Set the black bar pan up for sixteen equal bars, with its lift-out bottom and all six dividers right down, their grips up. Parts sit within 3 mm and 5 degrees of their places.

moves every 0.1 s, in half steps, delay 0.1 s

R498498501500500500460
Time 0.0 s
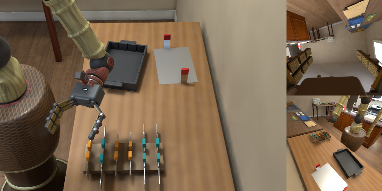C546 R439709415469522408593485465132e406605489

R502498508501500498460
R510498518505502494460
R524498537510506486500
R540498557517510480460
R548498569520512475460
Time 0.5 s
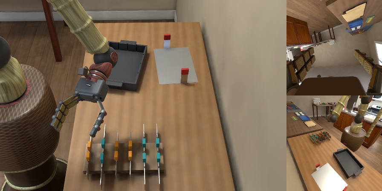C546 R445709423468532411589479460111e405604492

R552500574523512474460
R554500575523510472460
R554500573523510472460
R552500574523512474460
R552500574523512474467
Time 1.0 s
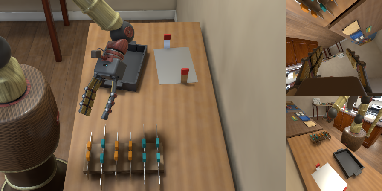C546 R460710443470557423578468446065e403601497

R554500575523512472500
R554502575525512472500
R554500575525512472500
R554500573523512472500
R554500573523512472500
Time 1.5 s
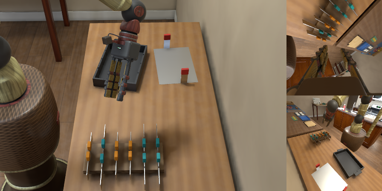C546 R475711464479578440562463431042e402599500

R556500573525512472500
R556498575525510472500
R554500575523510474500
R554500573523512472500
R554500573525512472500
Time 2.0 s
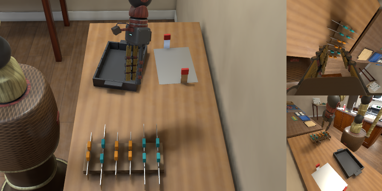C546 R492712487497592461543466416042e402599502

R554498575525510472500
R554498573525510472500
R556498575525512472500
R556498575525512472500
R556500573523510472500
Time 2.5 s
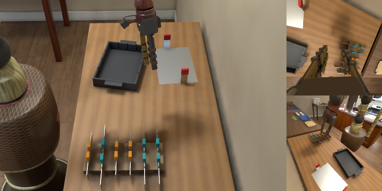C546 R506712507516596479527475407042e402599505

R554500573523510472500
R554498573525512472500
R556496573525512472500
R556496573525510472500
R553498570523510474500
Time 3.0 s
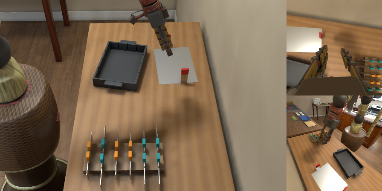C546 R522712527539592496512491401042e404601508

R541498559518508478500
R529496539514506483500
R514496519510502491500
hold
R498498499501500498500
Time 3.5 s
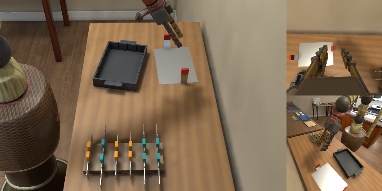C546 R529712537549587503507500400042e405602510

R498496499
hold
hold
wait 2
R496494495
hold
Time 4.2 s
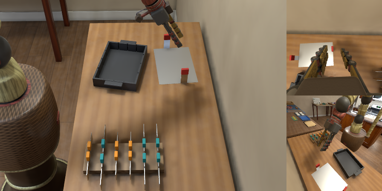C546 R529712537550587503507500400042e405602510

R496494495
hold
hold
R498498499
R498504499e509512503
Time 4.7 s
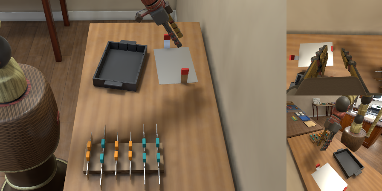C546 R529711537550587503507500400042e405602510

R498516499e509524503
R497532497e509538503
R497544497e511546503
R497548497e513550502
R499544498e511548503
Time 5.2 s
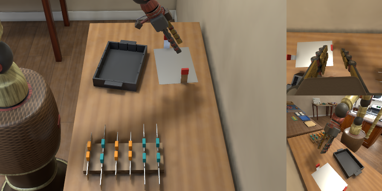C546 R529722537550587503507500400042e405611510

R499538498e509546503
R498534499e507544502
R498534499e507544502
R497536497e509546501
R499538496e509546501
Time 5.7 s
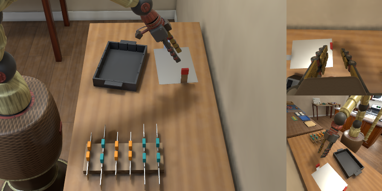C546 R529733537550587503507500400042e406623510

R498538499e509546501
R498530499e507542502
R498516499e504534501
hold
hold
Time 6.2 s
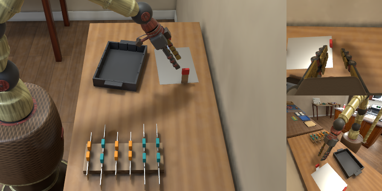C546 R529740537550587503507500400042e405631510

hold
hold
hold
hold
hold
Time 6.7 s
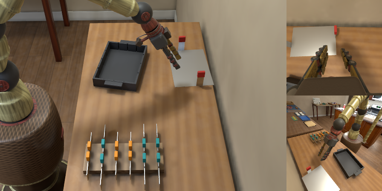C546 R529740537550587503507500400042e405631510

R513498496
R536500495
R565504495
R584506493
R571504493
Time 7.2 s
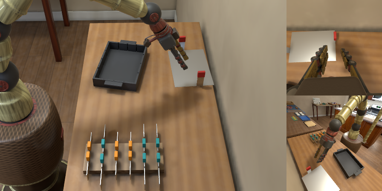C546 R542741536549587503507500400042e416636511

R544500495502500499500
R516494497
R501492498
hold
hold
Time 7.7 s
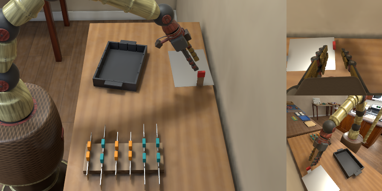C546 R548741536549587504507501400042e420639511

hold
hold
R505506496500500500492
R512518498
R523536499
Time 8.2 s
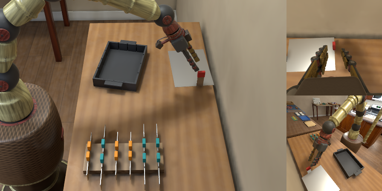C546 R550744536549587504507501400042e423640512

R530546501
R527548500
R523538499
R516528497
R510520499
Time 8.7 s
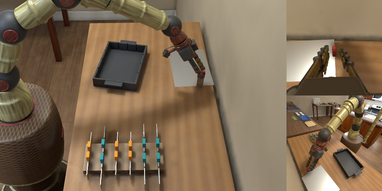C546 R557756536549587504507500400034e432648513

R504510499
hold
hold
R498496499499500498466
hold
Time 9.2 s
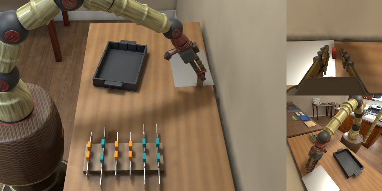C546 R558758537550587504507500400034e432649513

hold
hold
hold
hold
hold
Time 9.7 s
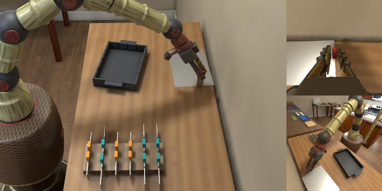C546 R558758537550587504507500400012e432649513

hold
hold
hold
hold
hold
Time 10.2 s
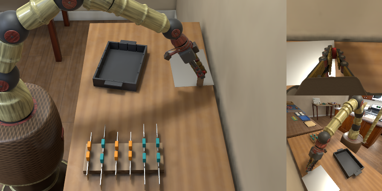C546 R558758537550587503507500400011e432649513

R499480496
R499460496
R499432498
R496416499
R483416499
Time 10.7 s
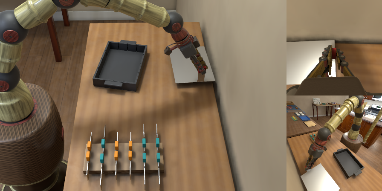C546 R558746536550586503507499400011e429644513

R466434498502502501500
R441458497502506501500
R415482497502506499500
R401496497500506500500
R396498496501508502500
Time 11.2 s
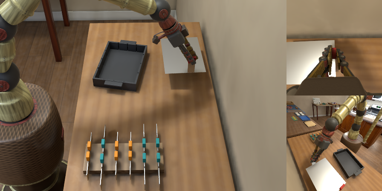C546 R540737536551586501503500400011e412634511

R398498496501508504500
R401498497502506501500
R401498497502508501500
R398500496501508502500
R399498497501506502500
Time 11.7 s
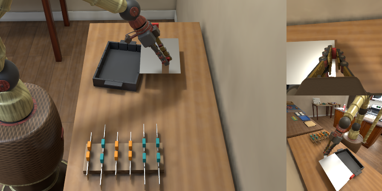C546 R513738535551586497496499400011e391627508

R399498497501506504500
R400498495501508504500
R401498497502508501500
R399498497502508501500
R399498497501508502500
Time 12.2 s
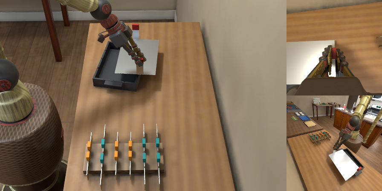C546 R486738534551586494489499401011e369624502

R398500496501508502500
R399498497501506502500
R401498497502506501500
R405498496503508503500
R426498497
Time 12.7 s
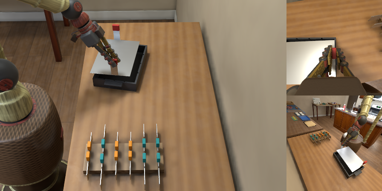C546 R459739533550586490482499402011e349625491

R451498498501504502500
R477498499
hold
hold
R498496499
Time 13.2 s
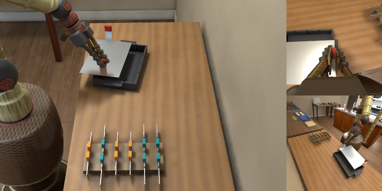C546 R453739533549586489480498402011e346626488

R498496499
R508498498504500501500
R520500498505500503500
R539504497504500505500
R553508496502500506500
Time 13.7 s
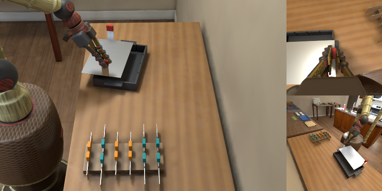C546 R457740533547588490481499402011e350625492

R559510495504498505500
R553512494503498503500
R532512496
R514512498500500500500
R503506503
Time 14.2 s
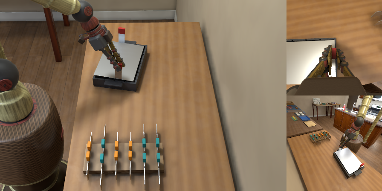C546 R469744533544590491481499402011e362624499

R502500506501500498500
R501504502505502496500
R499510496508500498500
R500506494506500498500
R500502494504500499500
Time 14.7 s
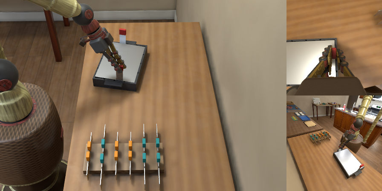C546 R470747533545589493481502402011e363625499

R497506497
R495512497
hold
R498506499500500500500
hold
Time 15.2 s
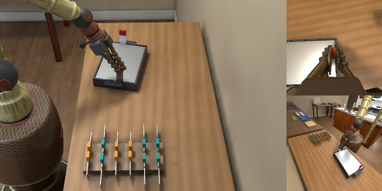C546 R470748533546589494481503402011e363625499

hold
R498500499502500499500
R498498499500500500514
hold
hold
R498498499502500499500
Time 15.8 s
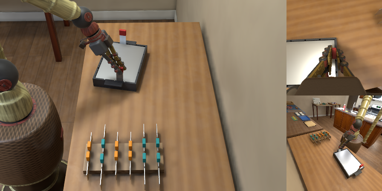C546 R470748533546589493481503402011e363625499

hold
hold
hold
R499496496
hold
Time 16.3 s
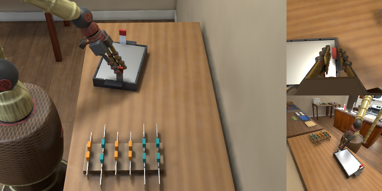C546 R470749533546588494481503402025e363625499

hold
R491484499500500500540
R484470501500500500540
R475452508501500502540
R474446516502500506540
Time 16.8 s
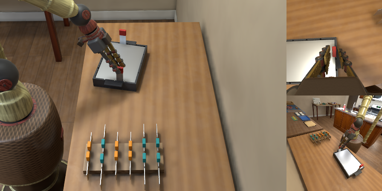C546 R467743534546589494481503402026e358624497

R488460537503500516540
R504484555504500526540
R515498571504500532540
R517500576504500534540
R513500578506500534540
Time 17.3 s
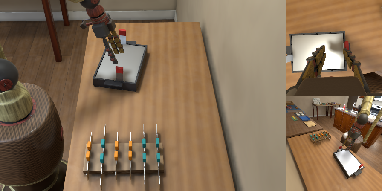C546 R468738549524597496480501402066e372622505

R513504576506500534534
R509524564505500530500
R509550551505498524500
R505576530504498513500
R499588509504500505500
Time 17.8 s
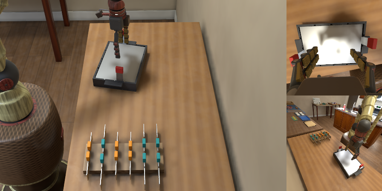C546 R471748565500600500481500402100e393627517

R496580499
R497562497
R497546497
R498534499
R499530498
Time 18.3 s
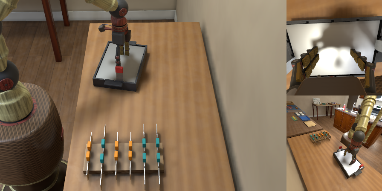C546 R470764566500600501481501402101e399632521

R499532496
R499524496
hold
hold
R497508497
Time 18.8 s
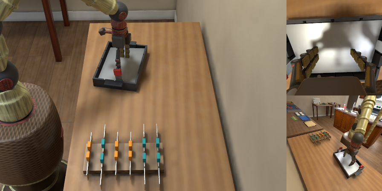C546 R470767566501600501481501402101e400633522

hold
R497514497
R497522497
R495530497
R495534497
R495532497
